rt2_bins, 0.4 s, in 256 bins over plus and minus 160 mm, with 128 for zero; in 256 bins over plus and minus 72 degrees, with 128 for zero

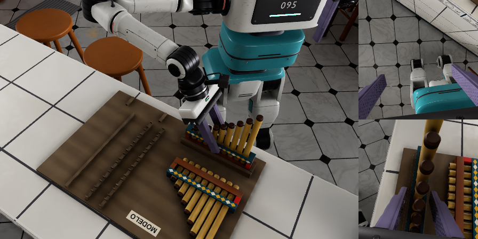R 442 -254 984, 33 38 -87, 76 -65 0, 44. L 289 98 1200, 0 0 -100, 0 -100 0, 128. Base. Camera 894 -470 1668, -62 14 -77, 17 98 4

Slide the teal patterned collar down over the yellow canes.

0 126 126 132 128 128 128 144 128 128 128 128 128 128 0 128 128 128
